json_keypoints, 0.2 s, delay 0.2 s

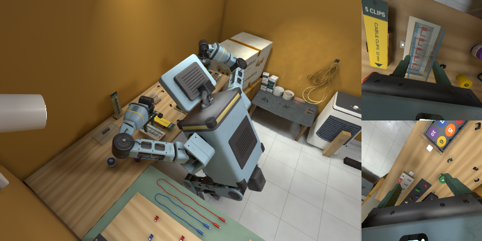R 433 -416 1006, 0 1 -100, 62 78 1, 110. L 444 177 887, 0 1 -100, -6 100 1, 58. Base. Camera -191 766 1827, 39 -58 -72, -82 -58 3
{"right": {"points": [432.6, -417.3, 1125.6, 392.8, -467.0, 1005.0, 473.5, -365.1, 1006.4]}, "left": {"points": [443.8, 176.6, 1007.2, 441.7, 216.3, 887.5, 446.8, 138.6, 887.0]}, "base": [0.0, 0.0, 0.000]}

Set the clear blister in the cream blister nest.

{"right": {"points": [432.7, -417.1, 1125.5, 392.9, -466.7, 1004.8, 473.6, -364.9, 1006.2]}, "left": {"points": [438.9, 169.6, 989.3, 438.3, 207.6, 869.4, 440.2, 131.6, 869.3]}}
